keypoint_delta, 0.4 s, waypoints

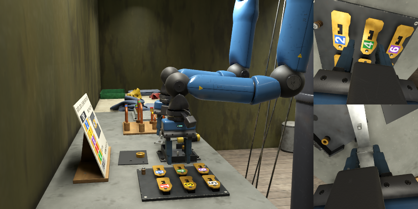R 25 288 1202, -12 99 1, -98 -12 17, 32. L 61 299 903, 0 100 0, 99 0 13, 46. Base. Camera 356, 0 14 99, 100 1 0

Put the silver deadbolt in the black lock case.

R522505467465495504527502480 L500500500 B500500500
